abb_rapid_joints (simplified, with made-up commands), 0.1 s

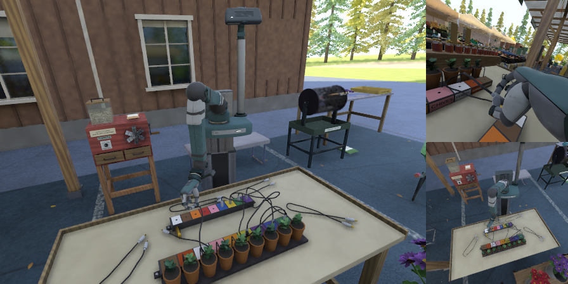R joints 26 62 120 -65 35, 562 -207 100, 59 10 -80, 55 -77 31, 1, tips 16 35 105, 20 57 108, 7 45 62. Torso joints 792. Base. Camera 1317 -181 712, -93 10 -37, 13 99 -5
MoveAbsJ [25.7,62.4,119.7,-65.3,34.6], v10, fine, tool0;
g_MoveTo 1.0;
Set_thumb [15.9,35.5,105.0];
Set_index [20.4,57.4,107.7];
Set_middle [6.6,45.5,62.5];
Set_torso [792.3];
Set_base [0.0,0.0,0.0];

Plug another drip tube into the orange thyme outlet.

MoveAbsJ [26.3,65.6,121.0,-71.9,50.6], v300, fine, tool0;
g_MoveTo 0.0;
Set_thumb [19.9,46.5,99.0];
Set_index [21.4,45.4,99.7];
Set_middle [6.6,45.5,62.6];
